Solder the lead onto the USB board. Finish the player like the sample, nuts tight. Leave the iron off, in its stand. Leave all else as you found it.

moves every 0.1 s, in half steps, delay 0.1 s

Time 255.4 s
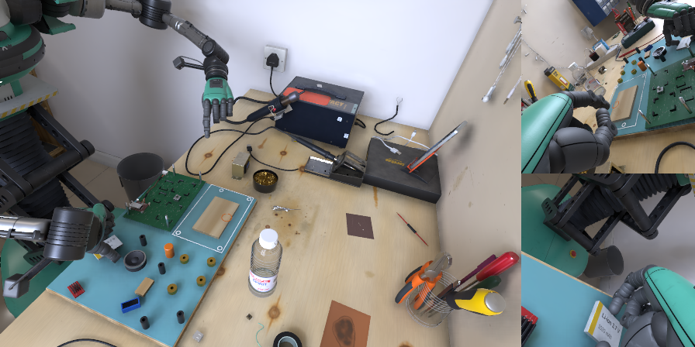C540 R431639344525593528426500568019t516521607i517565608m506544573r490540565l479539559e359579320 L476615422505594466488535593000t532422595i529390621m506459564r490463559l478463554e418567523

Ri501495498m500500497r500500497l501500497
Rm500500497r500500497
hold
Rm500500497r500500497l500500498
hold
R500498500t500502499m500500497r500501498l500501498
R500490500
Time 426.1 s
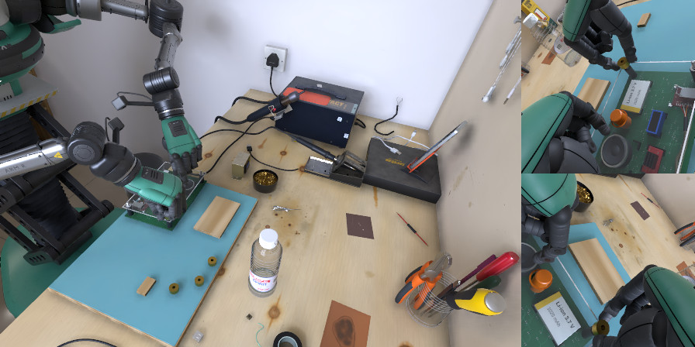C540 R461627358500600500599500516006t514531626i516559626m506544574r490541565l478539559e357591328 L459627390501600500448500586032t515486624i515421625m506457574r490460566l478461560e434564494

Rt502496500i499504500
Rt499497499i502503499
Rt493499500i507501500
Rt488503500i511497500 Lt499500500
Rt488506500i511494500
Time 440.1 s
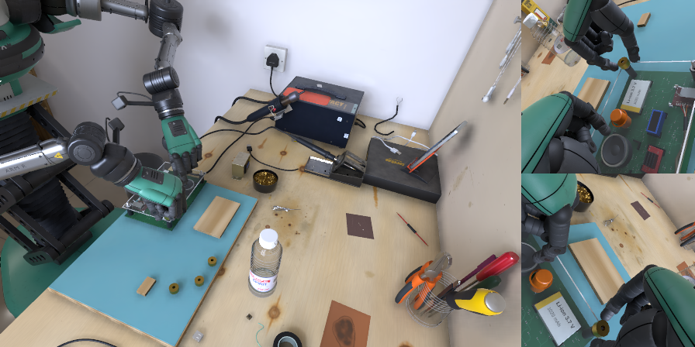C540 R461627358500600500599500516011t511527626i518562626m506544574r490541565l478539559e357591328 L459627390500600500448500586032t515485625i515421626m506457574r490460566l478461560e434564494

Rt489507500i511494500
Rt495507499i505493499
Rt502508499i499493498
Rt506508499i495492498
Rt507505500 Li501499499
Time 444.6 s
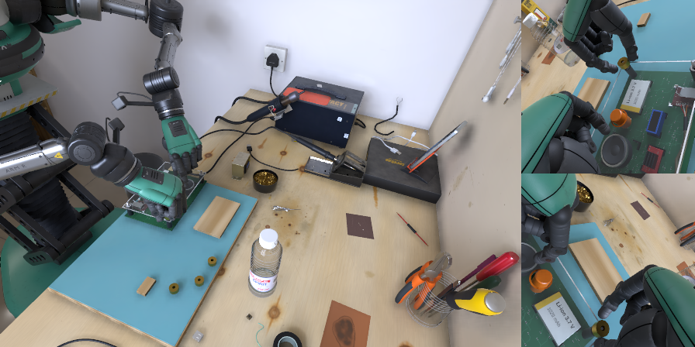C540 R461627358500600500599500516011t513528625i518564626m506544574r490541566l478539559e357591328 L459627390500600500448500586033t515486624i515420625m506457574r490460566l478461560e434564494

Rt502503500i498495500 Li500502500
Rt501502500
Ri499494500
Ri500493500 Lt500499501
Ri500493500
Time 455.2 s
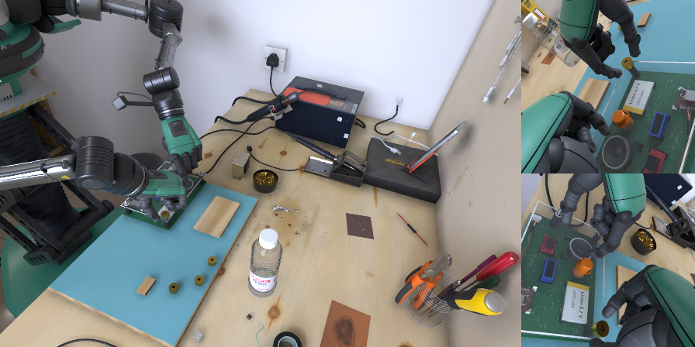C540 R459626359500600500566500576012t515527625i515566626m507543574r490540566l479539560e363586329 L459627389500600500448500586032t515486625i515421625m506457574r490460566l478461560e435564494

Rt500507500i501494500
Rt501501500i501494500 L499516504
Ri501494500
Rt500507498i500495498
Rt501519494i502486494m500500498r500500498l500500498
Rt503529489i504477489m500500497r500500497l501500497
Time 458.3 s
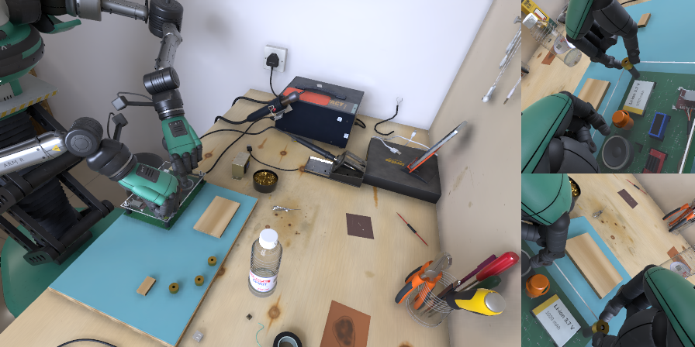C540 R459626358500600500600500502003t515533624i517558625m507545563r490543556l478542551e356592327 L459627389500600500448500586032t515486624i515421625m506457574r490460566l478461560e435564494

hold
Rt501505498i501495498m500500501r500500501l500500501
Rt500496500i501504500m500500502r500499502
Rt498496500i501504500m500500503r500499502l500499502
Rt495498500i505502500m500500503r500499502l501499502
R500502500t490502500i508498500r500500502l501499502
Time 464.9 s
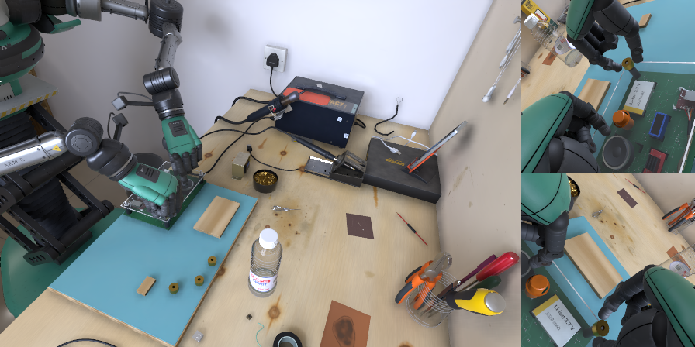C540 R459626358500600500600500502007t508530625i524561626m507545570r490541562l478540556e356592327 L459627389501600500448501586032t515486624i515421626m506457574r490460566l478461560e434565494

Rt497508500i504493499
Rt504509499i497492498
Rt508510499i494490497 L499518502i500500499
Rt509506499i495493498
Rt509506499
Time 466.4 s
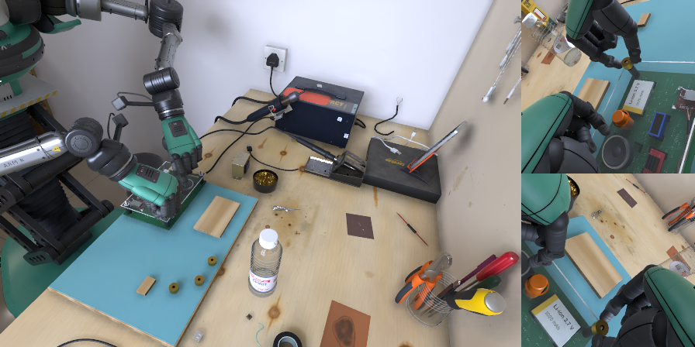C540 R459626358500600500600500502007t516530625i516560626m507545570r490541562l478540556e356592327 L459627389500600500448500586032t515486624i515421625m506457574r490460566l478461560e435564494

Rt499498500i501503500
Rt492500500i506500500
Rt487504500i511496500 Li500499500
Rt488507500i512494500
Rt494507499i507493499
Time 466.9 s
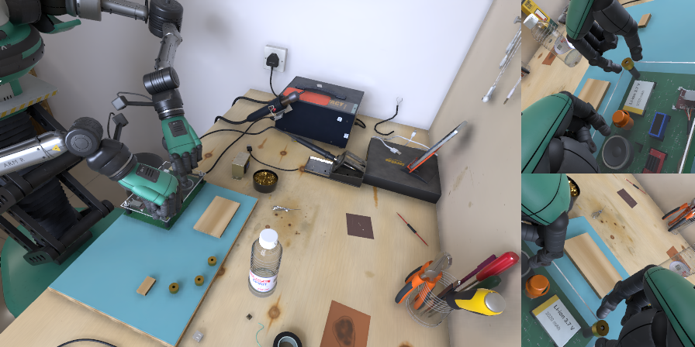C540 R459626358500600500600500502005t505532625i527559626m507545570r490541562l478540556e356592327 L459627389501600500448500586032t515486624i515421626m506457574r490460566l478461560e434565494

Rt502508499i500492498
Rt507509499i495490498
Rt509510499i494491497 Li500499500
Rt509506500i495493498
Rt509506499i495494497
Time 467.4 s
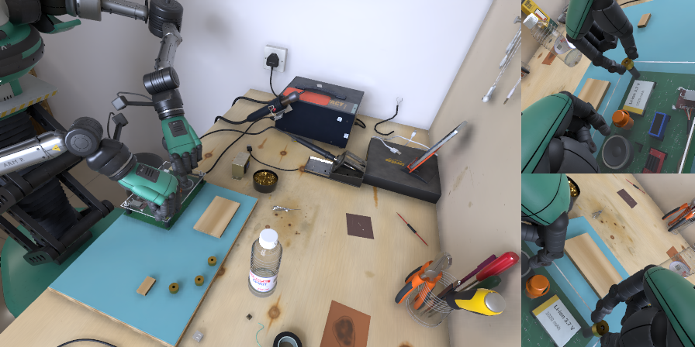C540 R459626358500600500600500502000t505536625i526554625m507545570r490541562l478540556e356592327 L459627390501600500448500586031t515485624i515421625m506457574r490460566l478461560e434565494

Rt509507498 Li500499500
Rt510507498i495493497
Rt510508498i495493497
Rt511509497i495492496
Rt511510497 Lt501501501
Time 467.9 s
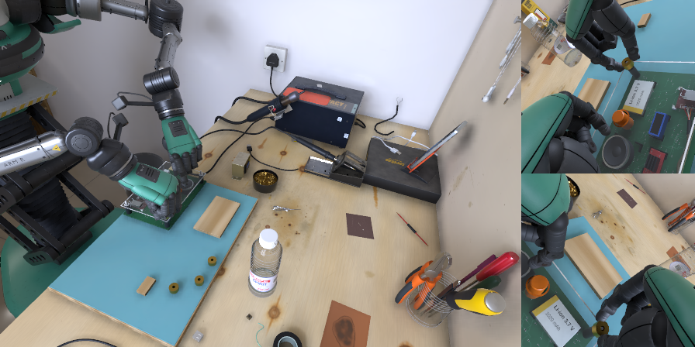C540 R459626358500600500600500502004t509533625i519558626m507545570r490541562l478540556e356592327 L459627390501600500448500586032t515485624i515421625m506457574r490460566l478461560e434564494

hold
Rt508511497i500490497
Rt504499500i499501500
Rt502497500i498504500 Li500499500
Rt500497499i499503499
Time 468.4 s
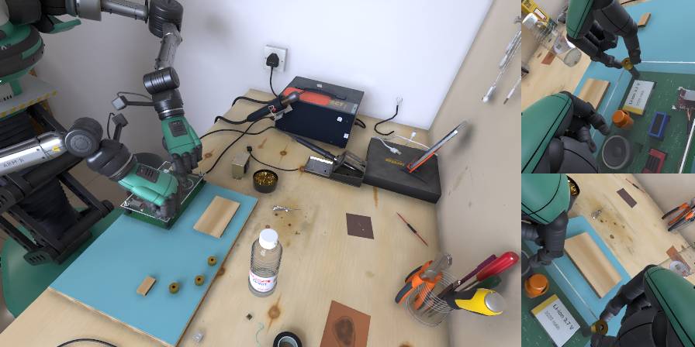C540 R459626358500600500600500502007t516530625i516561626m507545570r490541562l478540556e356592327 L459627389500600500448500586032t515485625i515420625m506457574r490460566l478461560e435564494

Rt495499499i504502499
Rt490502500i510498500
Rt487505500i512495500
Rt491507500i509493500
Rt498508499i502493499
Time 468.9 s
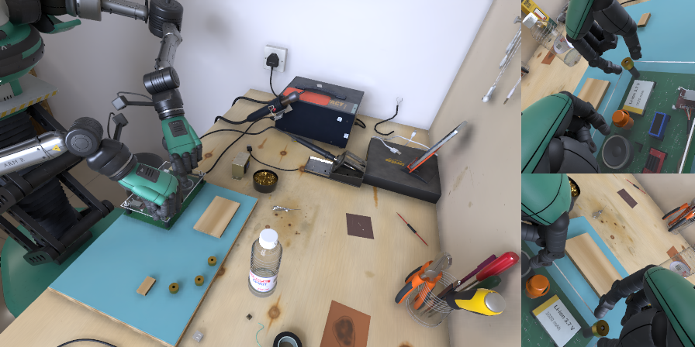C540 R459626358500600500600500502005t505532625i527559625m507545570r490541562l478540556e356592327 L459627390500600500448500586032t515485625i515420625m506457574r490460566l478461560e435564494

Rt505509499i496491498
Rt508509499i494490498 Lt502502500
Rt509506500i496493499
Ri496494498
Rt509506499i496494497
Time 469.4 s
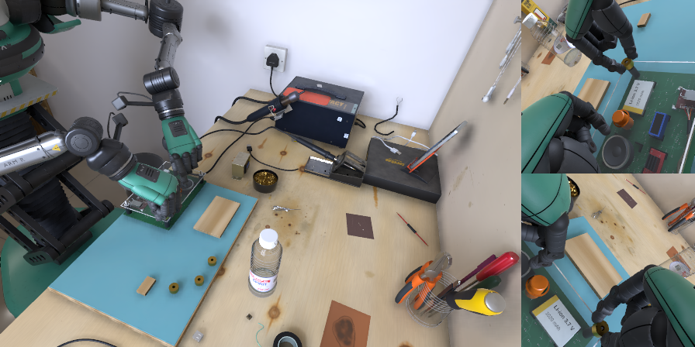C540 R459626358500600500600500502000t505536625i525554626m507545570r490541562l478540556e356592327 L459627389500600500448500586032t515486624i515420625m506457574r490460566l478461560e434564494

Rt510507498i496494496 Li499500500
Rt510508497i495493496 Lt501502500
Rt510508497
Rt510509497i496492497
Rt509511497
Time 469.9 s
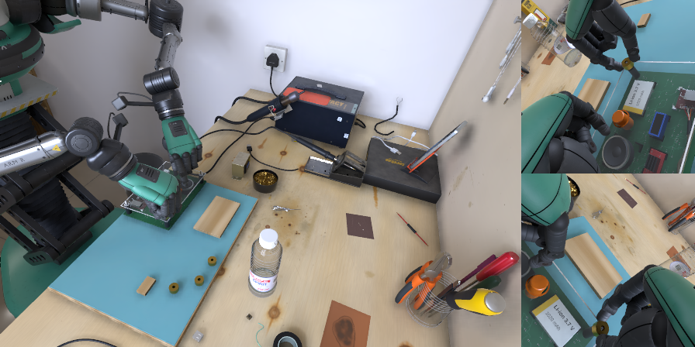C540 R459626358500600500600500502004t511532625i519558625m507545570r490541562l478540556e356592327 L459627389501600500448500586032t515486624i514421625m506457574r490460566l478461560e434564494

Lt501501501i500500501
Rt504501500i498500500
Rt503497500i498503500 Li501500500
Rt503497499i499504499
Rt498498499i502503499
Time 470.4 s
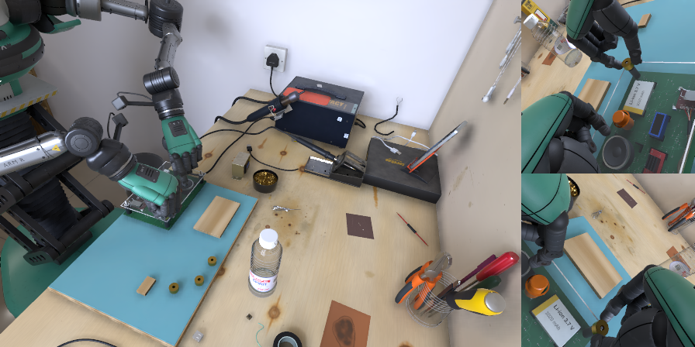C540 R459626358500600500600500502008t516530625i516561625m507545570r490541562l478540556e356592327 L459627390501600500448500586032t515486624i515421626m506457574r490460566l478461560e434564494

Rt492500500i508500500
Rt487504500i511496500
Rt488507500i511493500 Lt501501500
Rt495508500i505493500
Rt503509500i498492499
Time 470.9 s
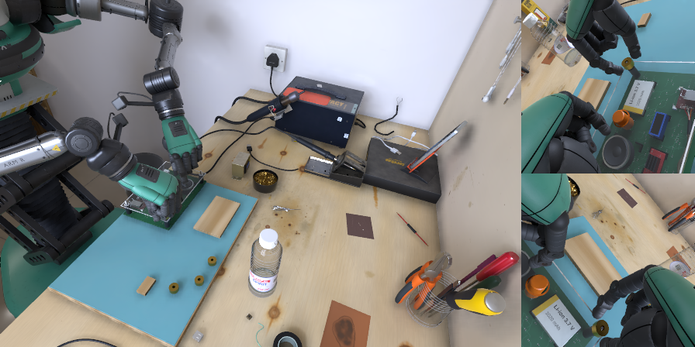C540 R459626358500600500600500502001t502535625i529556625m507545570r490541562l478540556e356592327 L459627389500600500448500586032t515486624i515421625m506457574r490460566l478461560e434564494

Rt508510499i494490497
Rt510506499
Ri496493498
Rt509506499
Rt509506499i495494497
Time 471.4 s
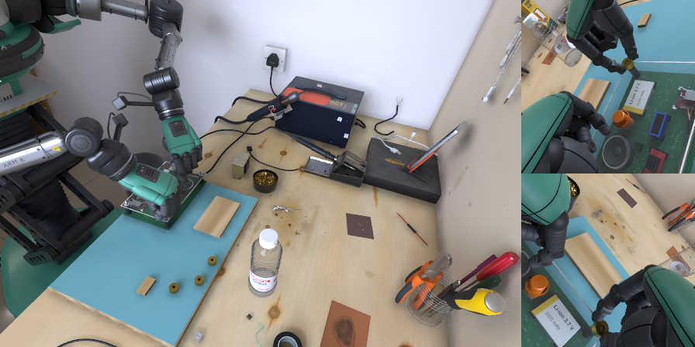C540 R459626358500600500600500502000t506536625i525555626m507545570r490541562l478540556e356592327 L459627389501600500448500586032t515486624i515421625m506457574r490460566l478461560e434564494

Rt510507498
Rt511508497i495493496
Rt511509497i495492496 Lt501500501i499500500
Rt511510497
hold
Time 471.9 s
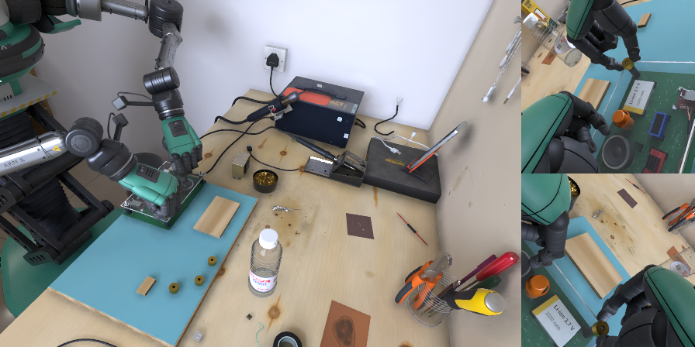C540 R459626358500600500600500502004t511532625i517558625m507545570r490541562l478540556e356592327 L459627390500600500448500586032t515485624i515421625m506457574r490460566l478461560e434564494

Rt506501500i499500500
Rt505499500i499502500
Rt504497500i499504500 Li501500500
Rt500497499
Rt494499499i505501499
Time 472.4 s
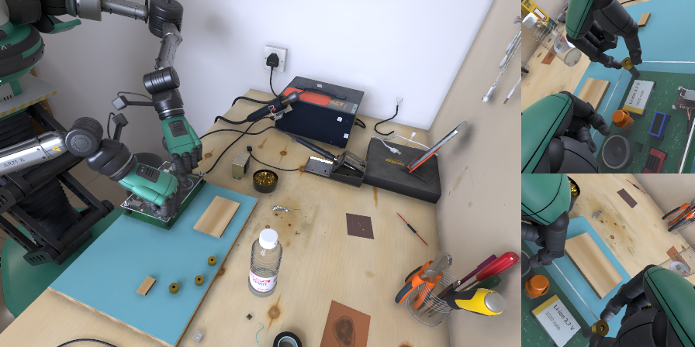C540 R459626358500600500600500502009t517529625i516562625m507545570r490541562l478540556e356592327 L459627390500600501448500586032t515485625i515421625m506457574r490460566l478461560e435564494

Rt488503500i510498500 Lt500501500
Rt487506500i512494500
Rt492508500i508493500
Rt500508500i501492499
Rt506509499i495491498
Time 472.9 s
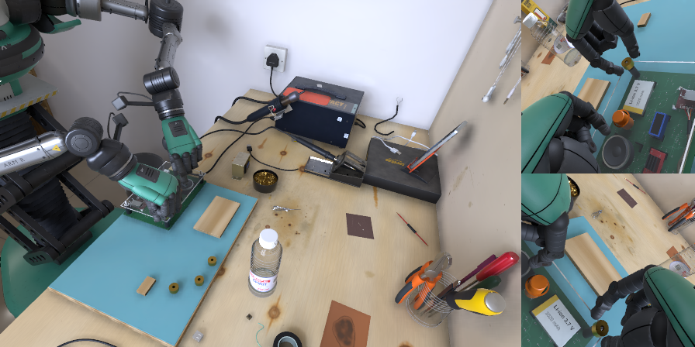C540 R459626358500600500600500502000t503536625i528555625m507545570r490541562l478540556e356592327 L459627389500600500448500586032t515486624i515421625m506457574r490460566l478461560e435564494

Rt509509498i494490497
Rt509506499i495493498
Ri496494497
Rt509506499i496494497
Rt510506498
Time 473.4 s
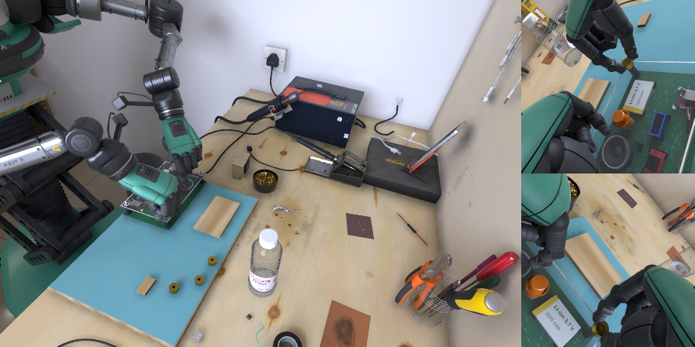C540 R459626358500600500600500502000t505536625i524555625m507545570r490541562l478540556e356592327 L459627390500600500448500586032t515485624i515421625m506457574r490460566l478461560e434564494

Rt511507498i496493497
Rt511508498i495493497 Lt500501500i499500500
Rt512509498
Rt511510497i497491496
hold
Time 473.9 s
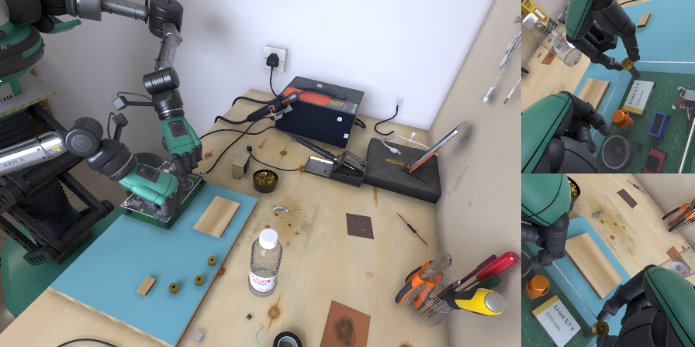C540 R459626358500600500600500502004t510533625i518558626m507545570r490541562l478540556e356592327 L459627389500600500448500586032t515486624i515421625m506457574r490460566l478461560e434564494

Rt507499500i498501500
Rt506497500i498504500 Lt501501501
Rt505497500i499505500 Li500500501
Rt498499499i503503499
Rt491501500i509499500 Li501500500
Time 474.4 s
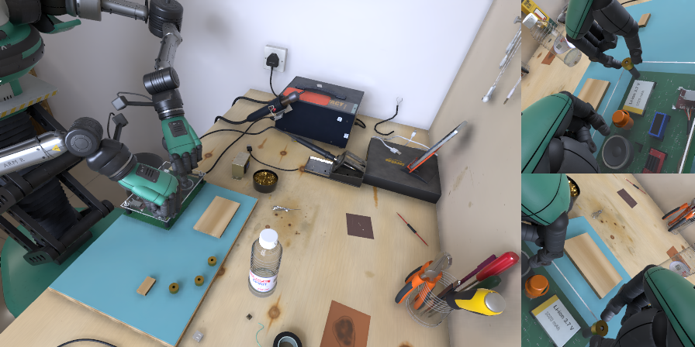C540 R459626358500600500600500502009t516529625i516562625m507545570r490541562l478540556e356592327 L459627389500600500448500586032t515486625i514421626m506457574r490460566l478461560e434564494

Rt487505500i512495500 Lt501501500
Rt489507500i510494500
Rt496508499i503493499
Rt504509499i497491498
Rt508510499i494490498
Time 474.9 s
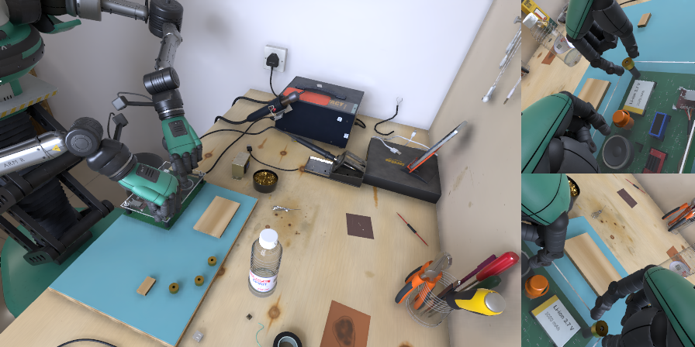C540 R459626358500600500600500502000t503537624i527554625m507545570r490541562l478540556e356592327 L459627389500600500448500586032t515486624i515421625m506457574r490460566l478461560e434564494

Rt509506500i495493498
Rt509505500i496494498
Rt510506499
Rt511506498i496494497
Ri495494497
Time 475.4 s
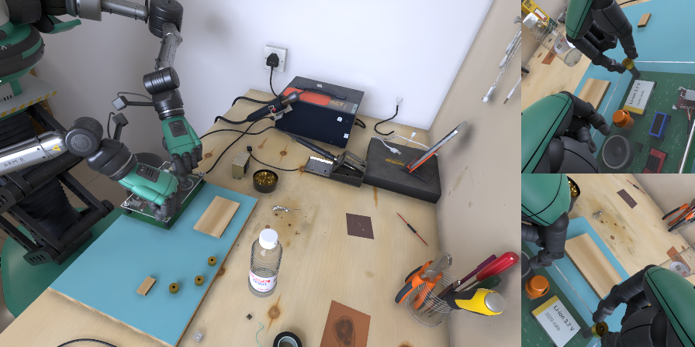C540 R459626358500600500600500502000t505536624i524555626m507545570r490541562l478540556e356592327 L459627390500600500448500586032t515486624i515421625m506457574r490460566l478461560e434564494

Rt512507498
Rt513508498i496492497
Ri497492496 Li499500500
Rt512510497
Rt509500500i497501500
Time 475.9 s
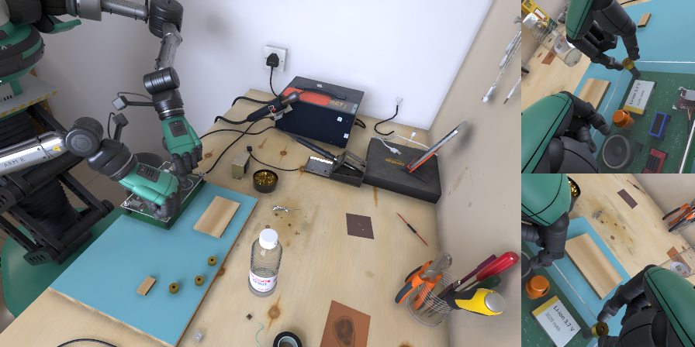C540 R459626358500600500600500502002t510534624i517558625m507545570r490541562l478540556e356592327 L459627389500600500448500586032t515486624i515421625m506457574r490460566l478461560e434564494

Rt507496500i498503500
Rt507495500i499505500 L499516504
Rt502497500i501503500 Li500499500
Rt494500500i507501500
Rt488504500i511497500
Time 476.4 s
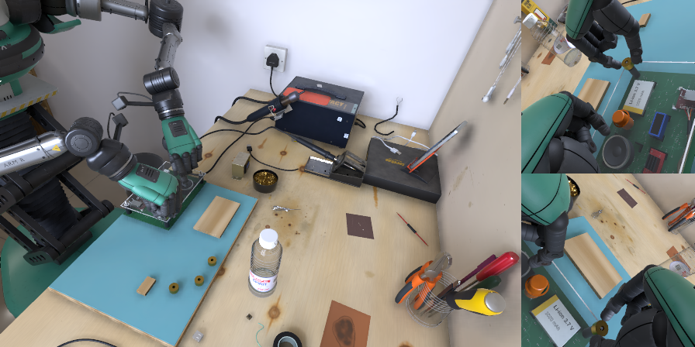C540 R459626358500600500600500502010t514529625i518562625m507545570r490541562l478540556e356592327 L459627390500600500448500586032t515486624i515421625m506457574r490460566l478461560e434564494

Rt487507500i511494500
Rt493507500i506493500
Rt501508500i499492499 Li501500500
Rt508509499i495490497
Rt509510499i494491497
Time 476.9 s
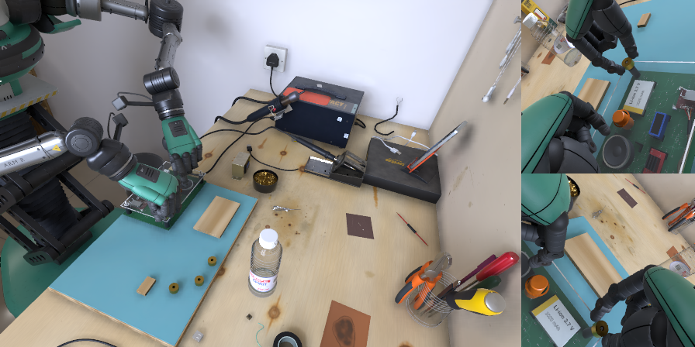C540 R459626358500600500600500502000t504537625i527554625m507545570r490541562l478540556e356592327 L459627390500600500448500586032t515486624i515421625m506457574r490460566l478461560e434564494

Rt510506499i496493497
Ri496494497
Rt510506498
Rt510507498i495494497
Rt511507498
Rt512508498i495493497
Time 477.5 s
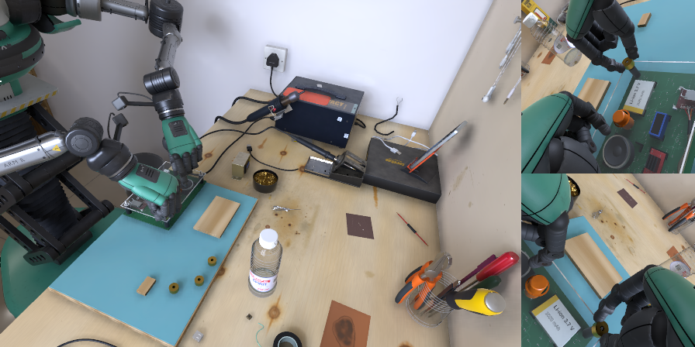C540 R459626358500600500600500502000t506535624i522556625m507545570r490541562l478540556e356592327 L459627390500600500448500586032t515486624i515421625m506457574r490460566l478461560e434564494

Ri496492497 Li499500500
Rt512510498
Rt512510497
Rt508506498i501494498
Rt507499499i500501499 Lt500500501
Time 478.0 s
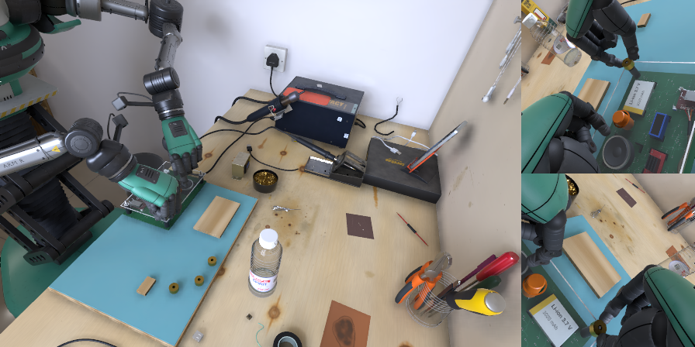C540 R459626357500600500600500502002t510534624i516558625m507545570r490541562l478540556e356592327 L459627389500600500448500586032t515486624i515421625m506457574r490460566l478461560e434564494

Rt507494500i499505500
Ri499505500 Lt500499500
Rt503498500
Ri501502500
Rt498500500
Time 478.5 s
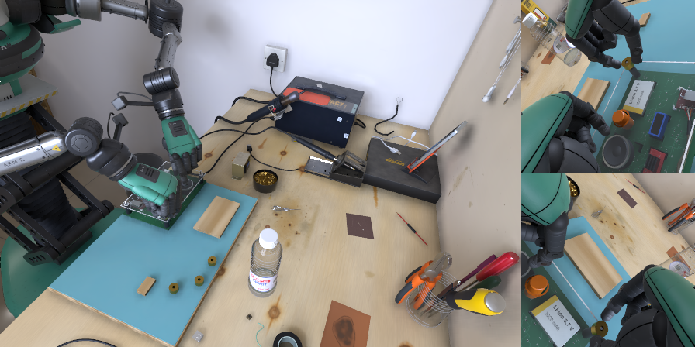C540 R459626358500600500600500502010t516529624i516563625m507545570r490541562l478540556e356592327 L459627390500600500448500586032t515485624i515421625m506457574r490460566l478461560e434564494

Rt501500500i499500500 Li501500500
Rt500501500i499501500m500500502r500500501
Rt500501500m499499504r500500502l500500502
Rt499501500
Rt499498500i499502500r500500502
R502502499m500500501l500499501
R502504499r500499501 Lt500500501
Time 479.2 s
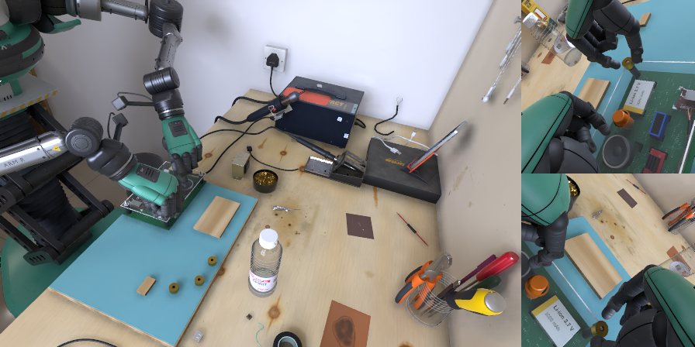C540 R459626358500600500600500502012t515528624i515565625m506544574r490541564l478540558e356592327 L459627390500600500448500586032t515486624i515421625m506457574r490460566l478461560e434564494

Ri500501500r500499501l501499501
Rr500499501
R500502500
hold
R502502499
R502502499
R502502499 Lt501501500
hold
R502504499
hold
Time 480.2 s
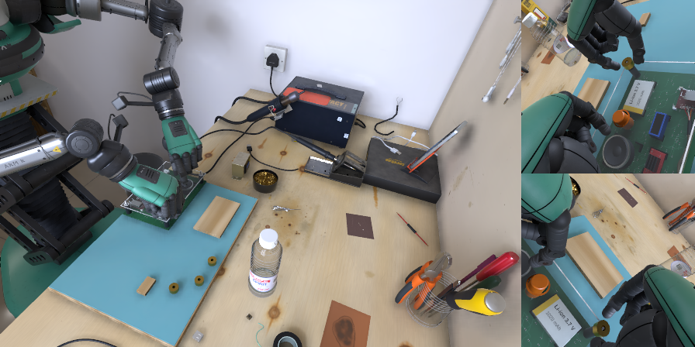C540 R459627358500600500600500502013t515527624i515566625m506544574r490540566l479539560e356592328 L459627390500600500448500586032t515486624i515421625m506457574r490460566l478461560e435564494

R502500499 Li499500500
Rt500501500
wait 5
Rt500504500i500496500
hold
Rt500504500i500496500
Rt500499500i501496500
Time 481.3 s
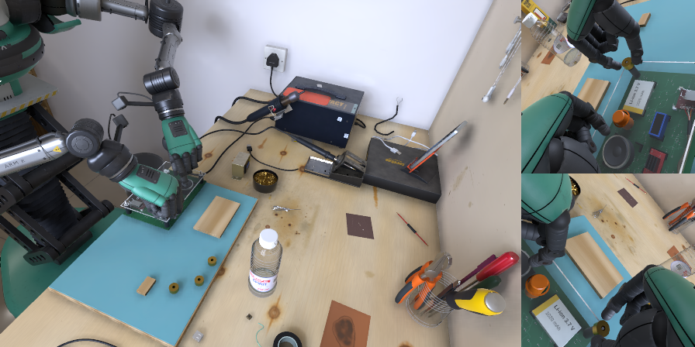C540 R459627358500600500600500502008t515530624i515562625m506544574r490540566l479539560e356592328 L459627390500600500448500586032t515486624i515421625m506457574r490460566l478461560e434564494

Rt500498500i501496500 Li501500501
R502502499i500496500 Lt501501500
Ri500496500
R500504500t500502500i500499500
Rt501507499i501495498m500500499r500500499l500500499
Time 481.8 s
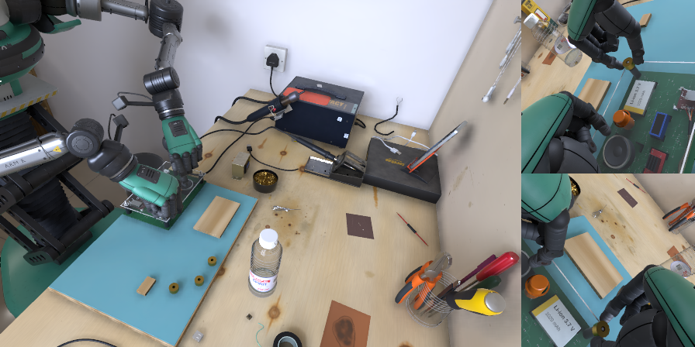C540 R459627358500600500600500502007t515529624i516559626m506544574r490540565l479539559e356592328 L459627390501600500448501586032t516486624i515421626m506457574r490460566l478461560e434565494

R500506500t501512497i502490496m500500497r500500497l500500497 Lt500501500
Rt501513496i502488495l501500497 Li500499499
Rm500500497r500500497
Rt501512497i502488496m500500497r500500497l501501498
Rm500500497l500500498
Rm500500497r500500497l500500498 Lt500500501
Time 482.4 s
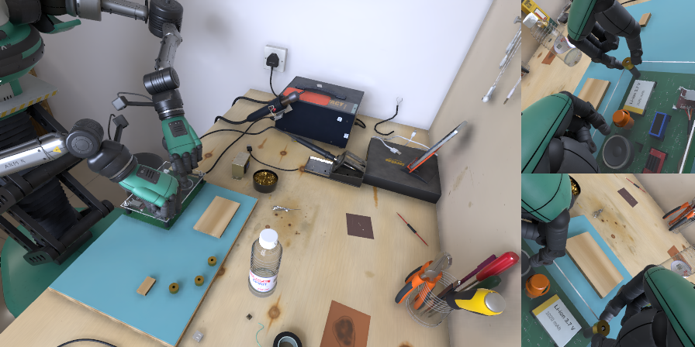C540 R459627358500600500600500502005t515531624i517558625m506544569r490540561l479540555e356592328 L459628390500600500448500586032t515486624i515420625m506457574r490460566l478461560e434565494

Rm500500497l500500498
Rm500500497r500501497l500501498 L499516502
hold
Rm500500497l500501498
Rr499501499
hold
